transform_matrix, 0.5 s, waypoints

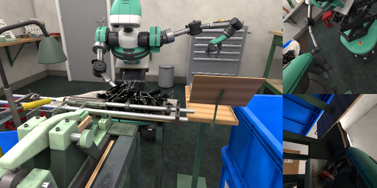R 690 143 602, 100 -9 0, 8 86 50, 15, tips 15 31 124, 24 61 125, 6 62 125, -10 40 66, -22 39 60. L 341 593 849, 1 0 -100, 8 100 0, 24, tips 15 -27 124, 23 -66 125, 7 -67 125, -10 -40 66, -21 -39 60. Base. Camera 1605 246 1092, -92 -10 -39, -10 99 -1
right matrix: 0.046 0.076 0.996 0.690 0.500 0.861 -0.089 0.143 -0.865 0.502 0.002 0.602; gripper: 0.015; thumb: 0.015 0.031 0.124; index: 0.024 0.061 0.125; middle: 0.006 0.062 0.125; ring: -0.010 0.040 0.066; little: -0.022 0.039 0.060
left matrix: -0.997 0.082 0.010 0.341 0.082 0.997 0.001 0.593 -0.010 0.002 -1.000 0.849; gripper: 0.024; thumb: 0.015 -0.027 0.124; index: 0.023 -0.066 0.125; middle: 0.007 -0.067 0.125; ring: -0.010 -0.040 0.066; little: -0.021 -0.039 0.060
base: 0.000 0.000 0.000

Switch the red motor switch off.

right matrix: 0.046 0.076 0.996 0.690 0.500 0.861 -0.089 0.143 -0.865 0.503 0.002 0.602; gripper: 0.005; thumb: 0.015 0.032 0.124; index: 0.024 0.051 0.126; middle: 0.006 0.052 0.125; ring: -0.010 0.040 0.067
left gripper: 0.025; index: 0.023 -0.067 0.125; little: -0.021 -0.039 0.059
